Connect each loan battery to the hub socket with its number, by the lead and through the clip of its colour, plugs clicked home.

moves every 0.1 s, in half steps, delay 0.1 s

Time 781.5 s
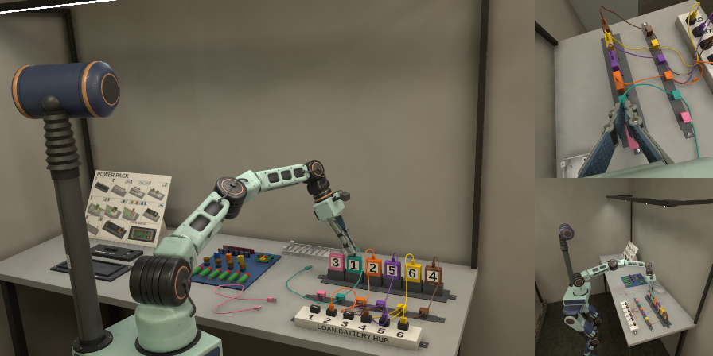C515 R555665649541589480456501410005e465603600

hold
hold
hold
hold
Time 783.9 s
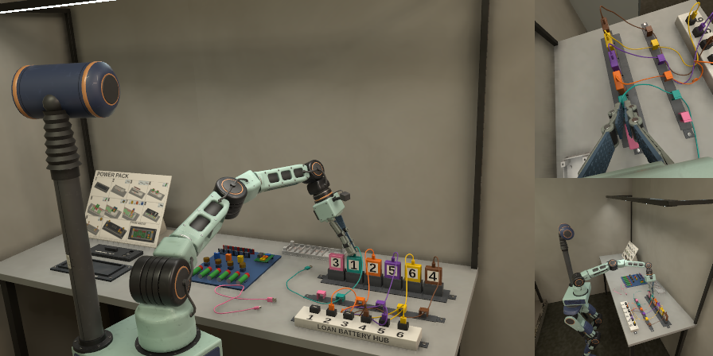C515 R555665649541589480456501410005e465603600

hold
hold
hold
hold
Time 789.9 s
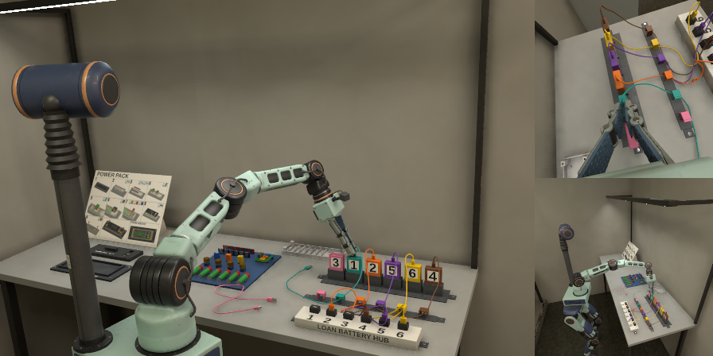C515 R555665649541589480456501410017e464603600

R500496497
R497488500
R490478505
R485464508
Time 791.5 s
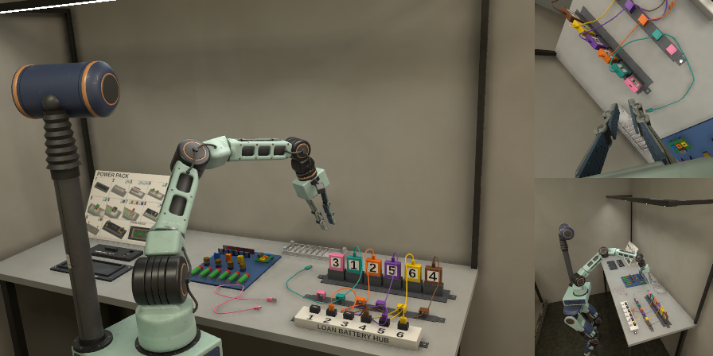C515 R535644657530591528418540459023e439570590

R459528517545552518500e455478485
R456534517543556521500e457486489
R454540519541560523500e458494493
R454550519541564523500e455504500
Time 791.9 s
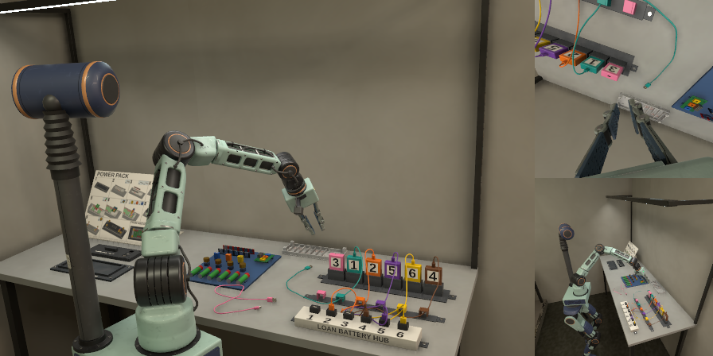C515 R525651661532583545406531510023e430566587

R457558521538566523500e454516510
R463564521533562521500e456530520
R466572521525556517500e458544527
R467576522519542511500e464550529
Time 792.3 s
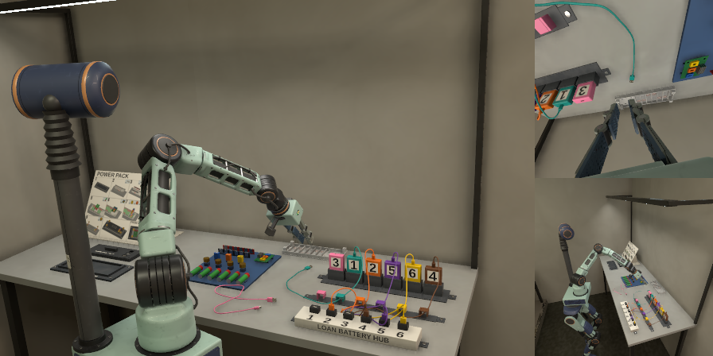C515 R517664666543576549420507559023e420572591

R474566520512526508500
R480550514505514504500
R488528508
R493512505
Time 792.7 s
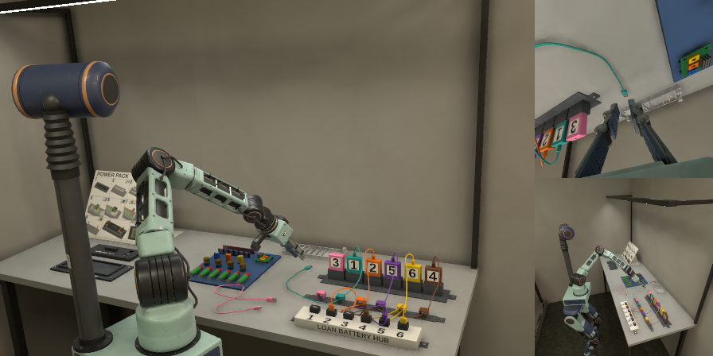C515 R511677670548575546432498573023e416580595

hold
hold
hold
hold
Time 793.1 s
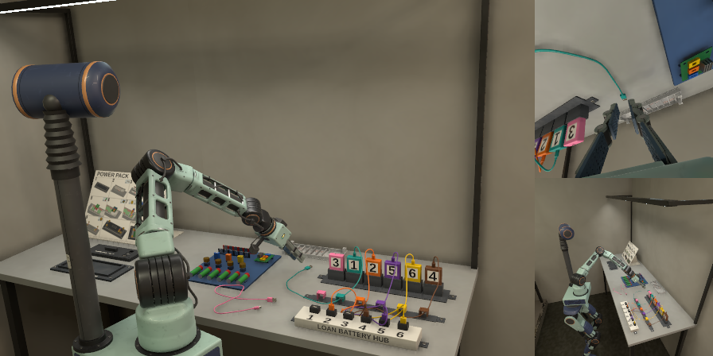C515 R511678670547575546431498573023e416580595

hold
hold
R501498498
hold
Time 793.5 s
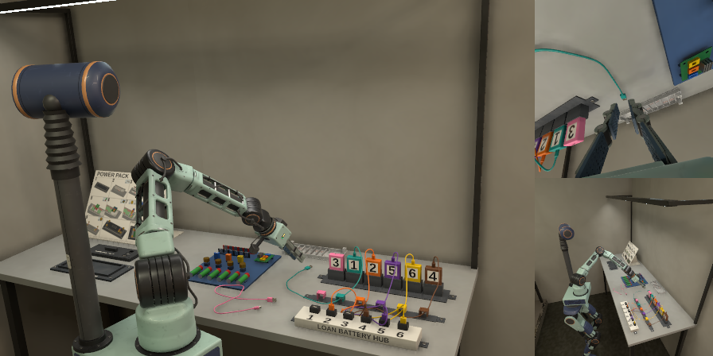C515 R511678670547575546431499573023e416580595

R500500500
hold
hold
hold
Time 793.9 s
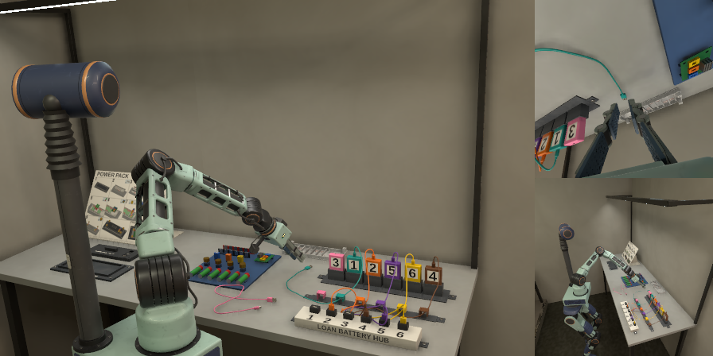C515 R511678670547575546431498573023e416580595

hold
hold
hold
hold
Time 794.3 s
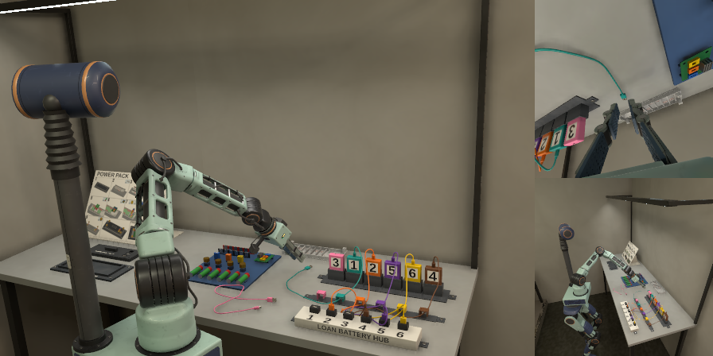C515 R511678670547575546431499573023e416580595

hold
hold
hold
hold
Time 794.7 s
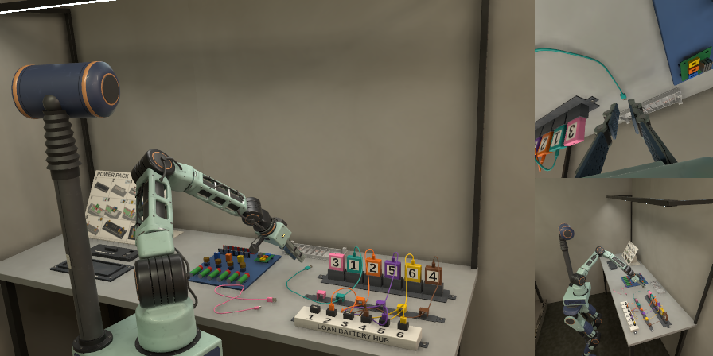C515 R511678670547575546431499573023e416580595

hold
hold
hold
R509512508504498495500
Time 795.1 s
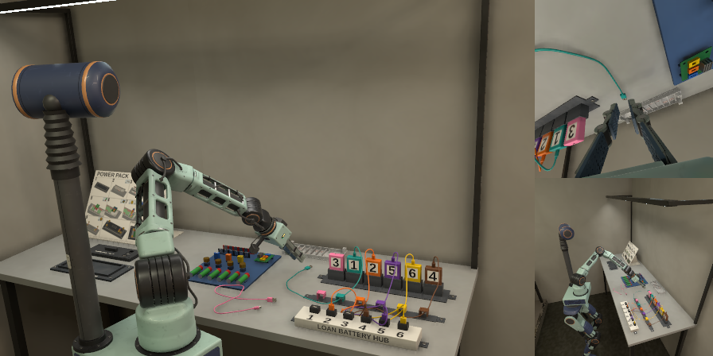C515 R511678670547575546431498573023e416580595

R518524516509498492500e498536520
R526538522512500489500
R527542529513498485500
R521532524509498489500
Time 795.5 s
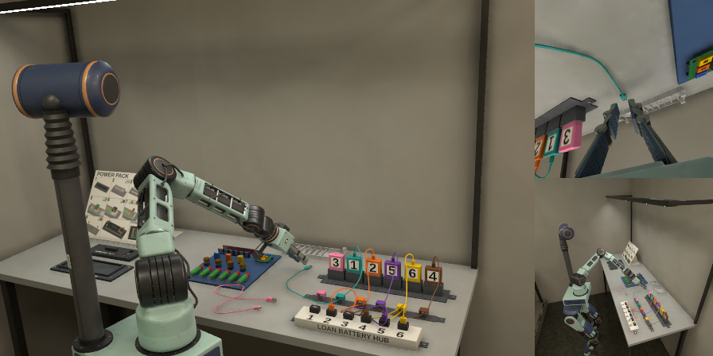C515 R515684674552568552431498572023e413594602

R511520515
R505514504501500498500
R502514501
R499512502
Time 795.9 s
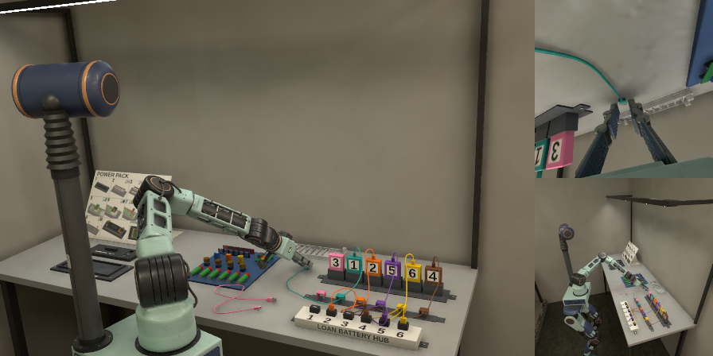C515 R518689676554565554430499571023e412601604

R500508500
R500506500
R500506500500500500500
hold
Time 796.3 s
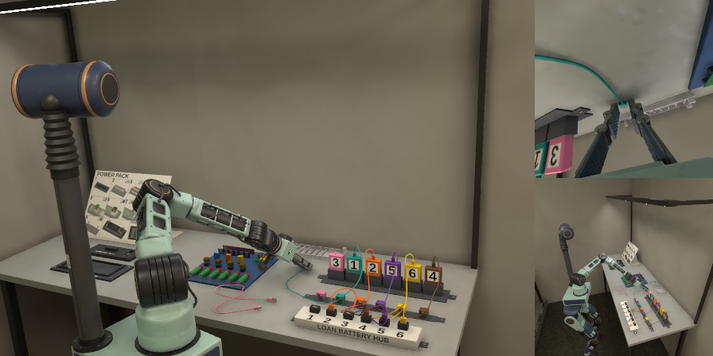C515 R518689677554564554430499571023e411603604

hold
hold
hold
hold
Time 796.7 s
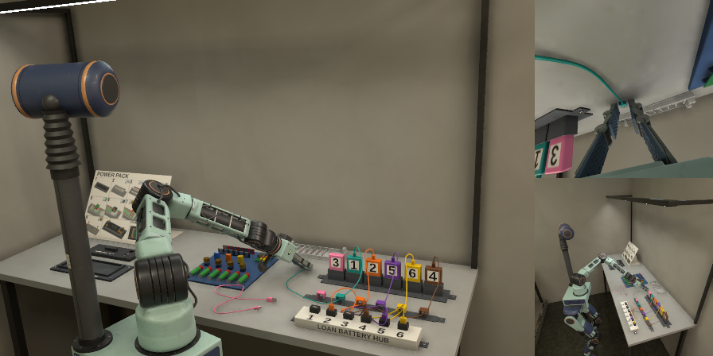C515 R518689677554564554430499571023e411603604

hold
hold
hold
hold
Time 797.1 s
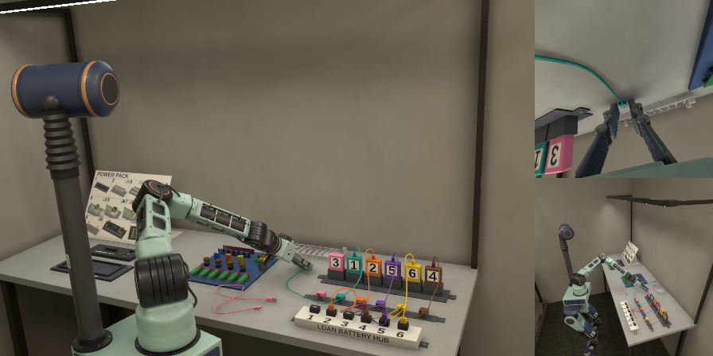C515 R518689677554564554430499571023e411603604

hold
hold
hold
hold
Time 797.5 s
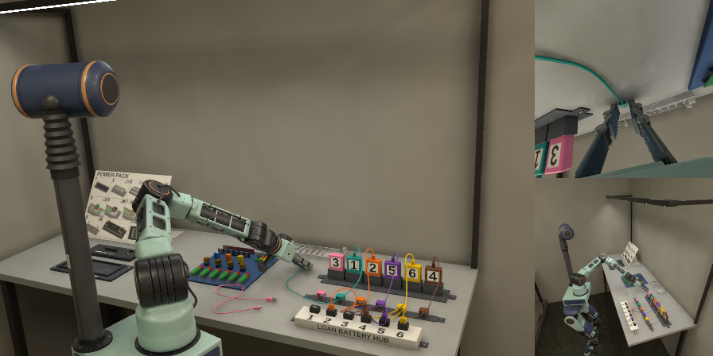C515 R518689677554564554430499571023e411603604

hold
hold
hold
hold
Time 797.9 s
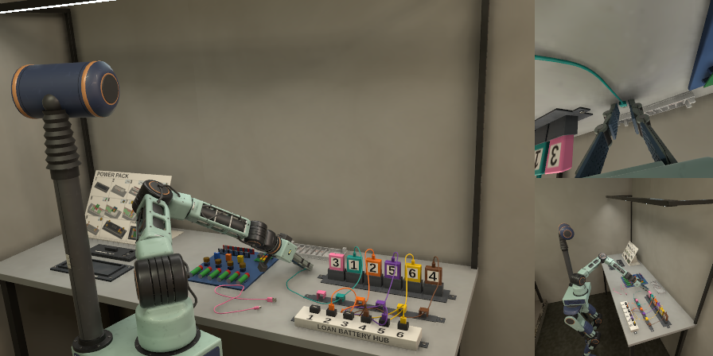C515 R518689677554564554430499571023e411603604

hold
hold
hold
hold
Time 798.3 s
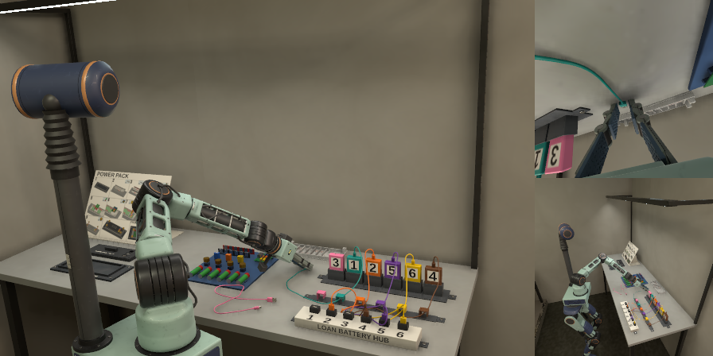C515 R518689677554564554430499571023e411603604

hold
hold
hold
hold
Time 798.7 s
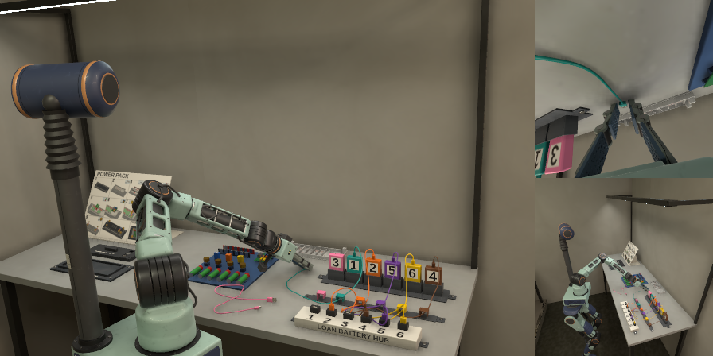C515 R518689677554564554430499571023e411603604

hold
hold
hold
R497502500
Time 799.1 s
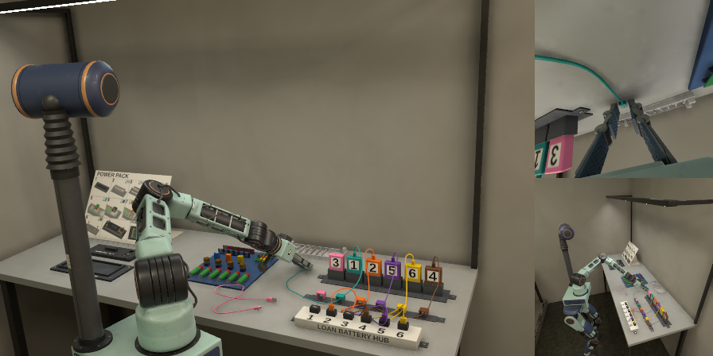C515 R518689677554564554430499571023e411603604

R497500500
R497502500
hold
R500504500500500500477
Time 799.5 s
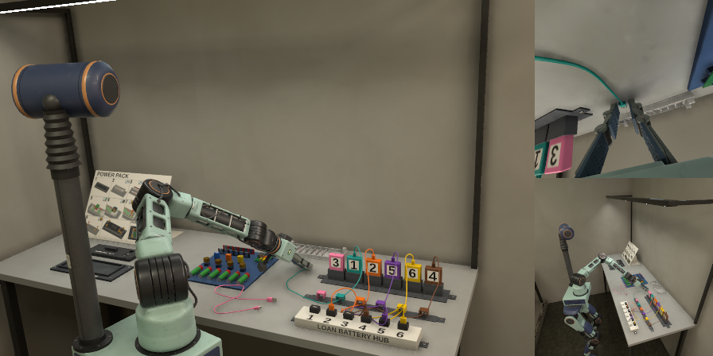C515 R517689677554564554430499571023e411602604

hold
hold
hold
hold
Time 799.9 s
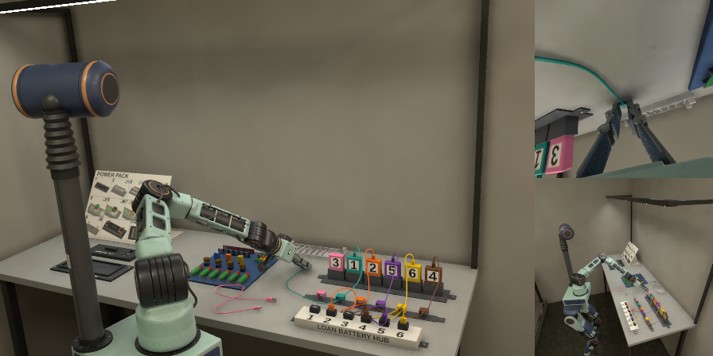C515 R517690677554564554430499571015e411603604

hold
hold
hold
hold
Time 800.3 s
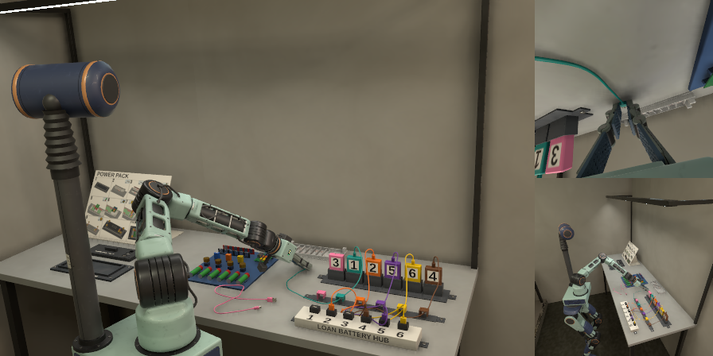C515 R517690677554564554430499571014e411603604

R499500502
R499492502
R501480498
R504458490497496503500
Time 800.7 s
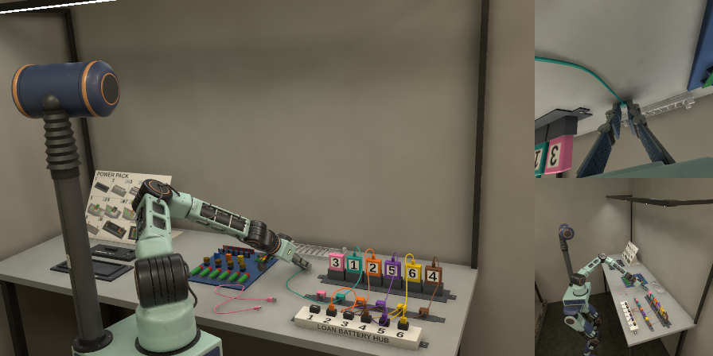C515 R517688677554564554430499571014e411601603

R503436481496490505500e517430480
R503418466491480508500e526410470
R502406452486470509500
R509402438482462511500
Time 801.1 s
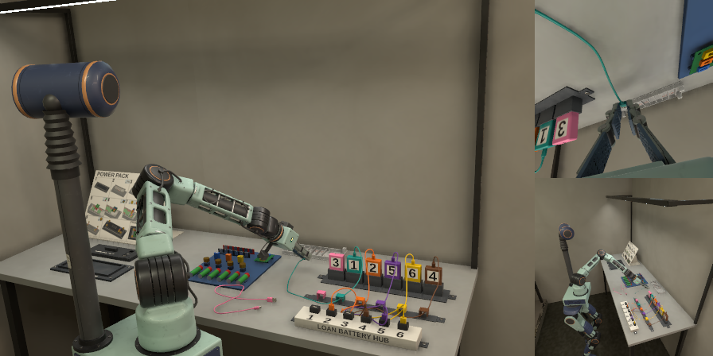C515 R518673671545569557422499563014e417582597

R514402430479456511500e562408451
R520404419475448510500e568430456
R524408415471442509500e575448462
R530410412469440508500e583464469
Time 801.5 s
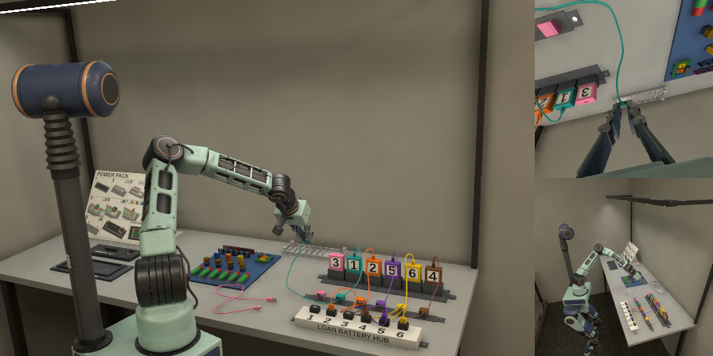C515 R521652655520580556405501532014e431565587

R530416412469438505500e585478476
R530432420469436499500e580494485
R532444427470436495500e575504491
R534460434471436491500e568512496
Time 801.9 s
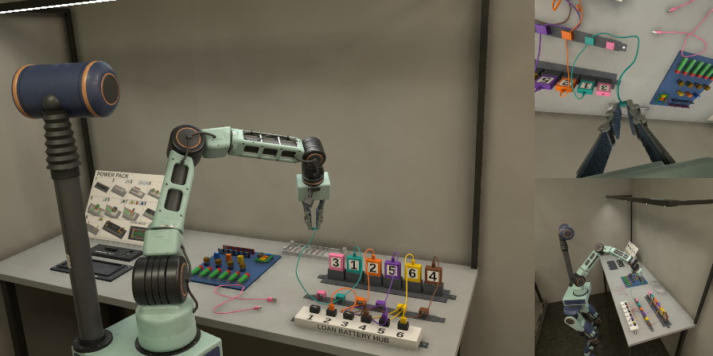C515 R527635636497592539401503485014e448563583

R534470440472434489500e558516498
R533474441472434486500e547516498
R532482443473434485500e534512498
R535496445477432480500e514506499
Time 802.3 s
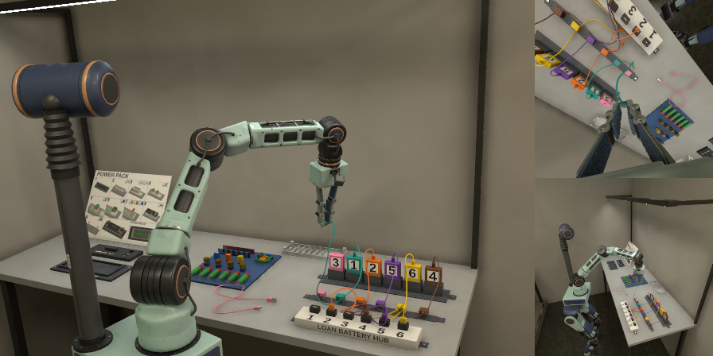C515 R534628622492598516421503439014e458565582

R539510446482430479500e494500500
R538526451487430475500
R537536455488432474500
R533540457491432474500
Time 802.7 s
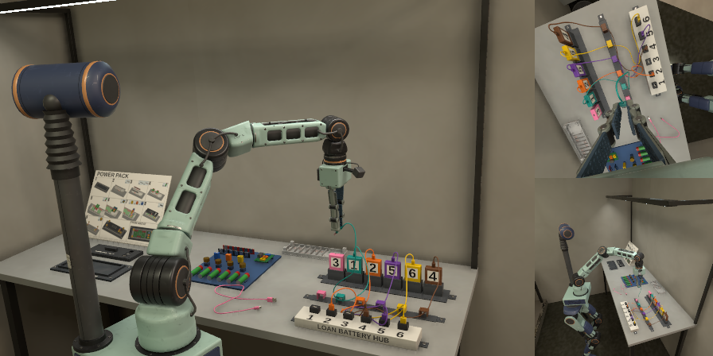C515 R543632611505600503463504407014e455563581

R530544460494432473500
R519548463497432473500
R505552470501432474500e469458460
R490556475504432477500
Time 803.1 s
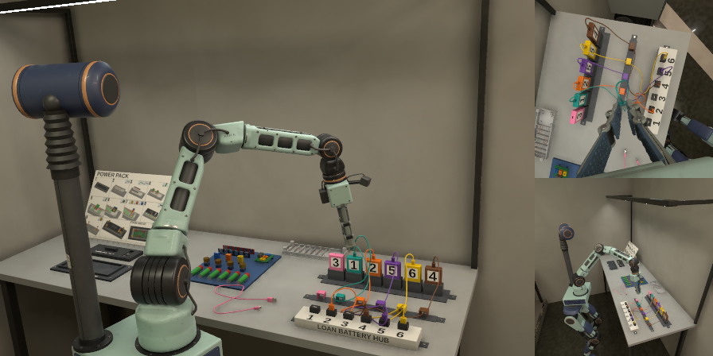C515 R548642603522597507516503401014e449555574

R477558475507432480500
R460552476510434482500
R443548474509436484500
R425538474505440483500
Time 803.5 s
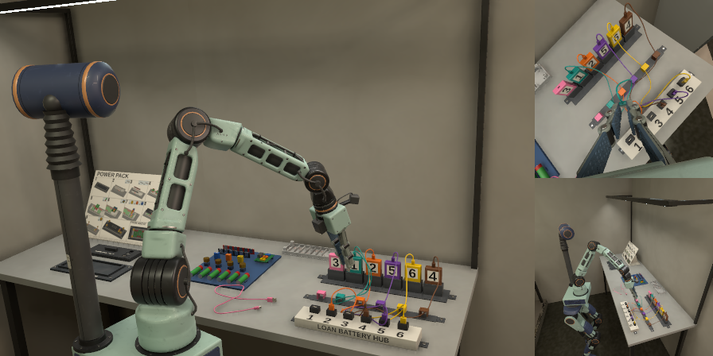C515 R542655597529592527562503422014e450544555

R415534473500444482500
R419532474496454480500
R429534475493464481500
R450534478492476485500
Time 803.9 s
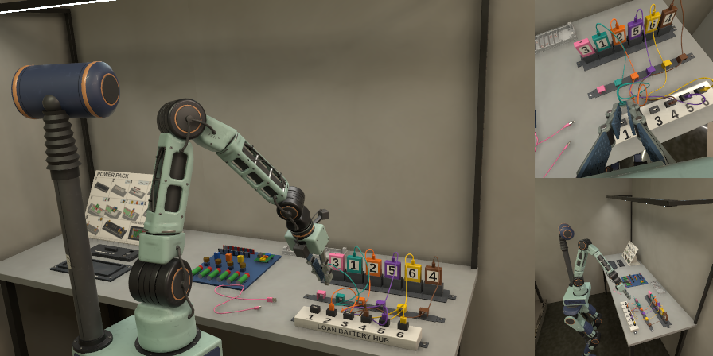C515 R524662592531587538586491450014e448538538

R470536479494486492500e505500497
R486528485497494497500
R494520492
hold
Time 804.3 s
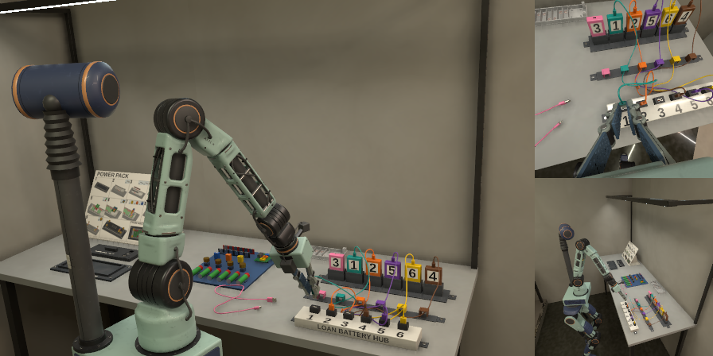C515 R518668588533586538590484458014e449538538

hold
R500500500
hold
hold
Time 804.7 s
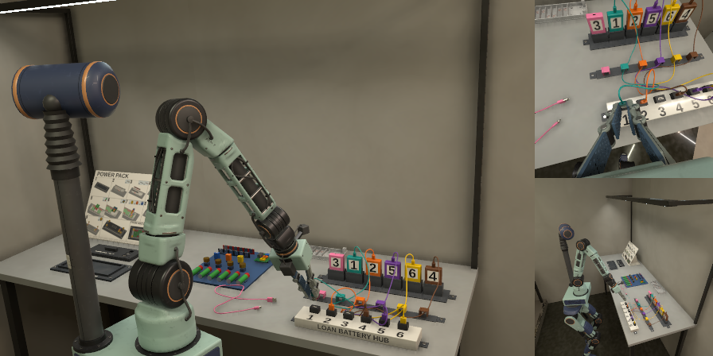C515 R518669588533586538590484458014e449538538

hold
hold
hold
hold
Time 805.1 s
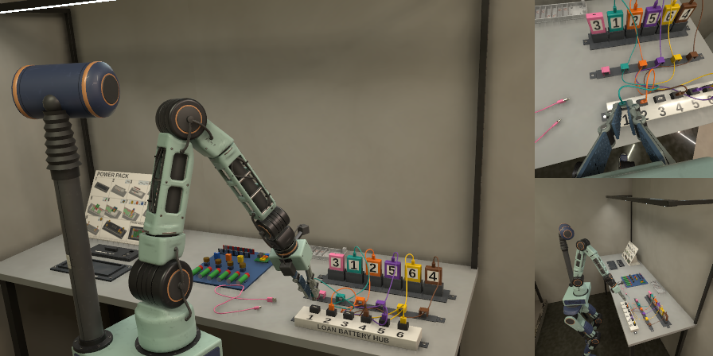C515 R518669588533586538590484458014e449538538

hold
hold
hold
hold
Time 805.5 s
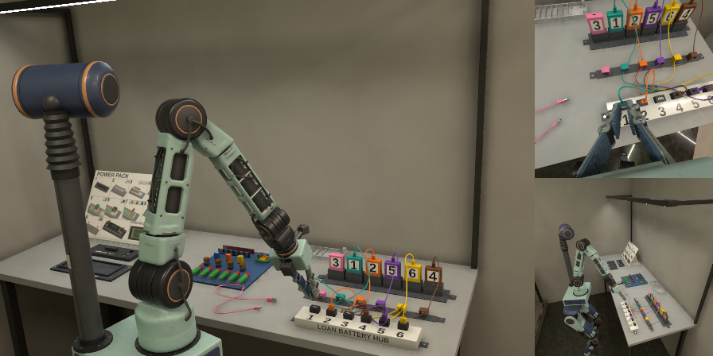C515 R518669588533586538590484458014e449538538

hold
hold
hold
hold
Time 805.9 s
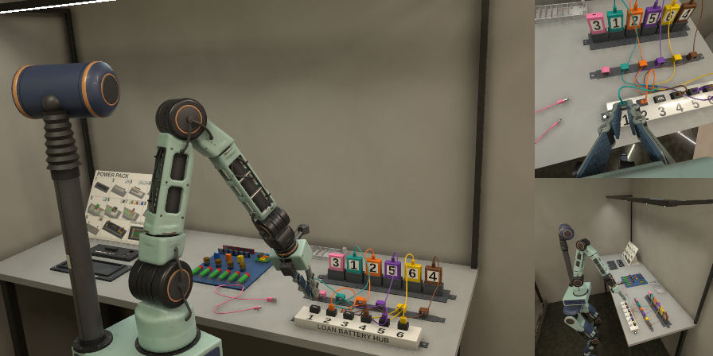C515 R518669588533586538590484458014e449538538

hold
hold
hold
hold
